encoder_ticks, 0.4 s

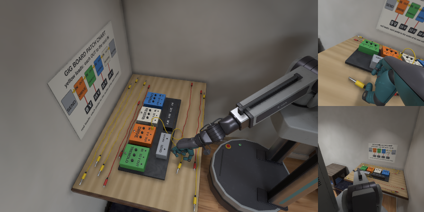R joints -42 69 22 -31 -29 71, 522 398 50, 8 34 -94, 100 -1 8, 9, tips 17 28 104, 18 68 105, 6 36 87, -8 31 79, -18 33 71. Torso joints 695. Base. Camera 463 849 902, 24 -65 -72, -94 -34 -1
1566,2832,22,1690,1719,2861,9,17,28,104,18,68,105,6,36,87,-8,31,79,-18,33,71,695,0,0,2048

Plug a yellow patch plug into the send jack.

1571,2801,36,1732,1733,2888,9,17,28,104,17,68,105,6,36,87,-8,31,78,-18,33,71,695,0,0,2048
